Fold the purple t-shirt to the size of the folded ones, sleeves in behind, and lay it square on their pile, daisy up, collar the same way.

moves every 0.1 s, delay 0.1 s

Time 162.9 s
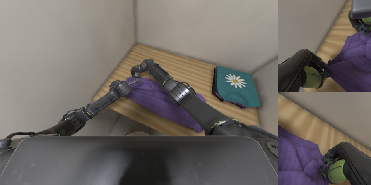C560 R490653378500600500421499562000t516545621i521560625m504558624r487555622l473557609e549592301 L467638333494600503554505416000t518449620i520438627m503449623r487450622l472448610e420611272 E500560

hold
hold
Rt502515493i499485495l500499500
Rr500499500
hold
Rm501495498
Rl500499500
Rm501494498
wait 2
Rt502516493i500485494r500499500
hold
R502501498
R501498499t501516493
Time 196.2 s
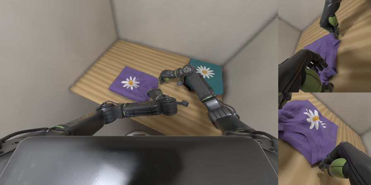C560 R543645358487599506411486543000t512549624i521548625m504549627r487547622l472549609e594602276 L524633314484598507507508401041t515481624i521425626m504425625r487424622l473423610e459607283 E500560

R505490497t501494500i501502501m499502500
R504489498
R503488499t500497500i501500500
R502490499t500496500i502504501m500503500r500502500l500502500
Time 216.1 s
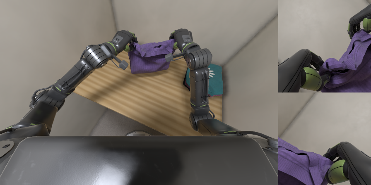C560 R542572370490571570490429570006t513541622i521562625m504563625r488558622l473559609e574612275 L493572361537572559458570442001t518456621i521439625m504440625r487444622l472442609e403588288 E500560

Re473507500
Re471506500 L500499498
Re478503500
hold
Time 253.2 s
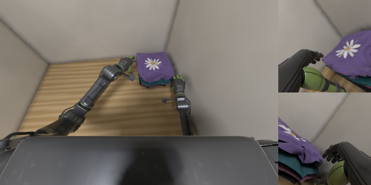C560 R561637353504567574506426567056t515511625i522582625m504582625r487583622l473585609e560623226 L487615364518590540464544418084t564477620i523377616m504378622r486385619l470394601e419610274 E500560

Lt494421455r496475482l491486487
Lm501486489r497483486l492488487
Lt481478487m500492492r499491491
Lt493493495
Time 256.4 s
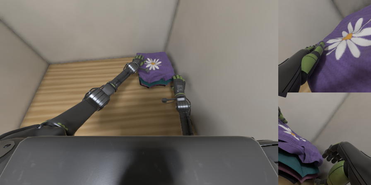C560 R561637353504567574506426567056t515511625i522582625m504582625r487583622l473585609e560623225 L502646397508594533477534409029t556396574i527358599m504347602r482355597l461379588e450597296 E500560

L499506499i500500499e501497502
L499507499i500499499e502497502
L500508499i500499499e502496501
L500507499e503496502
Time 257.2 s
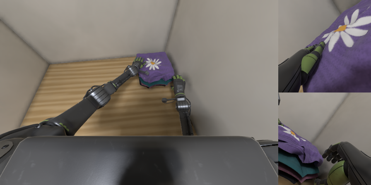C560 R561637353504567574506426567056t515511625i522582625m504582625r487583622l473585609e560623226 L502653398508594533477534409030t556396574i527357597m504346601r482355597l461379588e451594298 E500560

L499503499e501497502
Lm500501501e501497502
Li500501500
Li500501501
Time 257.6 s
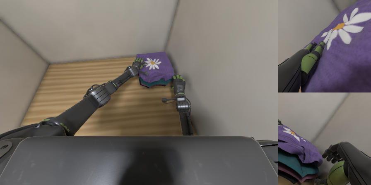C560 R561637353503567574506426567056t515511625i522582625m504582625r487583622l473585609e560623226 L502654398508594533477534409030t556396574i527356594m504346601r482355597l461379588e451594299 E500560

Li500502502m500501502
hold
Li501501503
Lt500499500
Li500501503m500501501
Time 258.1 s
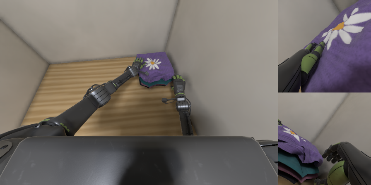C560 R561637353503567574506426567056t515511625i522582625m504582625r487583622l473585609e560623226 L502654398508594533477534409030t556396574i527356596m504346602r482355597l461379588e451594299 E500560

Li500502502m500501500
Li500501501m500501500
Li500499499
L500498499l499498497
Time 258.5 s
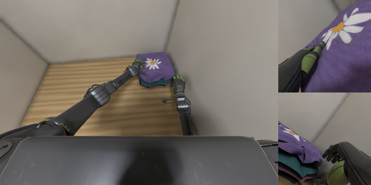C560 R561637353503567574506426567056t515511625i522582625m504582625r487583622l473585609e560623226 L502654398508594534477534409028t555396574i527358599m504347602r482355597l461379588e451594299 E500560

L499495498i500499498
L499490499i500499497
L499486499i500500498
L500481499i499500500
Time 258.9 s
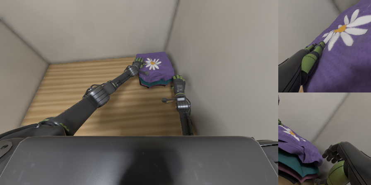C560 R561637353503567574506426567056t515511625i522582625m504582625r487583622l473585609e560623225 L502651397508594533477534409029t555396574i527356596m504347602r482355597l461380588e449594299 E500560

L500477498i500501501m500499500
L500475497
L498475496i500500501
L498476494
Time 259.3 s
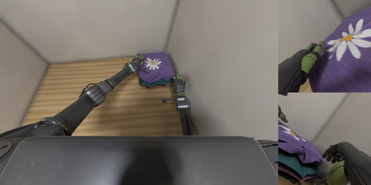C560 R561637353503567574506426567056t515511625i522582625m504582625r487583622l473585609e560623225 L502642397508594533477534409029t555396574i527357597m504346602r482355597l461380588e444593299 E500560

L497476493501501500500
L496478490501502500500
L494479488501503499500e480499499
L493480486501503499500e478499498
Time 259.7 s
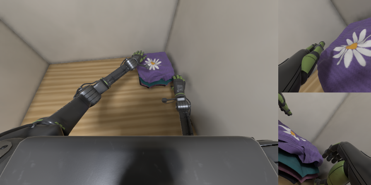C560 R561637353503567574506426567056t515511625i522582625m504582625r487583622l473585609e560623225 L501632393508594534476535410029t555396574i527356597m504346602r482355597l461380588e436594298 E500560

L492482485502503499500e479500496
L492484483502503499500
L491485483501503500500
L490487482501503500500
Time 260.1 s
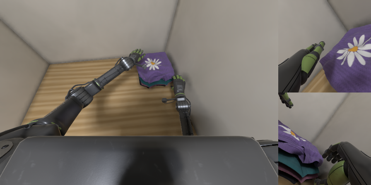C560 R561637353503567574506426567056t515511625i522582625m504582625r487583622l473585609e560623225 L497625387511592537472538412029t555396574i527356597m504346602r482355597l461380588e427594296 E500560

L489488481501502499500
L489489481501502499500
L489490481501503500500
L489491480501503500500
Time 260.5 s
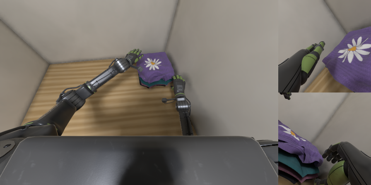C560 R561637353503567574506426567056t515511625i522582625m504582625r487583622l473585609e560623226 L493620379513592538469540414029t555396574i527356597m504346602r482355597l461380588e418595292 E500560

L489492479501502499500
L488493479501502499500
L488494480501502500500
L488495480501502500500
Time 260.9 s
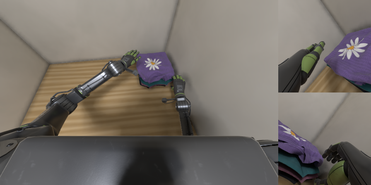C560 R561637353503567574506426567056t515511625i522582625m504582625r487583622l473585609e560623226 L488617371515591539467542416029t555396574i527356597m504346602r482355597l461380588e409596286 E500560

L489496479501502500500
L489497480501502500500e481497488
L490498482
L492498485500501500500
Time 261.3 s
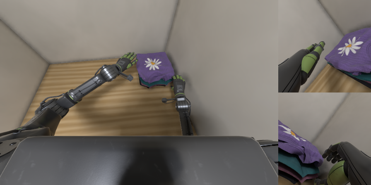C560 R561637353504567574506426567056t515511625i522582625m504582625r487583622l473585609e560623226 L483616363516590540465543417029t555396574i527356597m504346602r482355597l461380588e403595281 E500560

L494498488500501500500
L496499492
hold
hold
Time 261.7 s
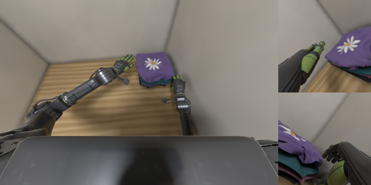C560 R561636353504567574506426567056t515511625i522582625m504582625r487583622l473585609e561623226 L480615358517590540464544418029t555396574i527356597m504346602r482355597l461380588e399595278 E500560

R500498497t500499500i499502500m500502500r500501500l500501500 L498498498501500499500
R500497495t500497500i499504500m500504500r500504500l500503500 L494498497502500499500
R499495492500499499500i500503500 L490497497502499499500
R498493489t500495500i500505500m500505500r500505500l500505499 L488497496503498499500
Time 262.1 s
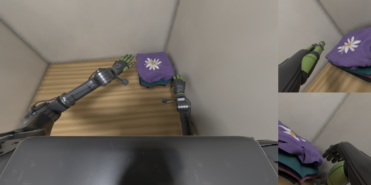C560 R561636352504567574506426567061t515509625i521585625m504585625r487586622l473588609e561623224 L479615358518589542464545418029t555396574i527356597m504346602r482355597l461380588e397595275 E500560

R497492488t500496500 L486496495504498499500
R497491489501499499500t500494500i500505500m500505500r500505500l500504499 L484496495504498499500
R496490490i500504500 L484496496503498499500
R495488492500499499500t500494500i500505500m501506500r501506500l499504498 L485497496503497499500
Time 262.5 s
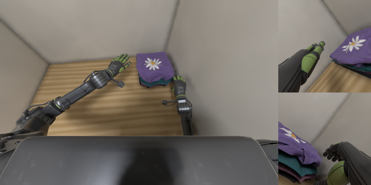C560 R560633348504567574504425567072t515504625i521590625m503590625r487591622l473593608e562622220 L472613357518586547468550420029t555396574i527356597m504346602r482355597l461380588e392594270 E500560

R494487493i500504500 L486497496503498499500
R493486493501499500500t500494500i500505500m500506500r500506500l499505498 L486496496503498499500
R492485493501498500500i500504500 L486496496503498499500
R491484493501498500500t500495500i500505500m500505500r500505500l499507497 L486496496503498499500
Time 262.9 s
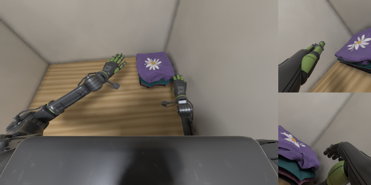C560 R557627345503566575502425566085t515497625i521597625m504597626r488597622l472596607e562622217 L466612355518584551472554421029t555396574i527356597m504346602r482355597l461380588e389593264 E500560

R491483494501499500500l500504498 L487497496503498499500
R490481495501499500500t500496499i500505500m500505500r500505500l500504498 L489497496503499499500e491495490
R490481496501499500500t500497499 L489497496503499499500
R490482496501499500500t500496499i500503499m500504500r500504500l500503498 L490497497503499499500
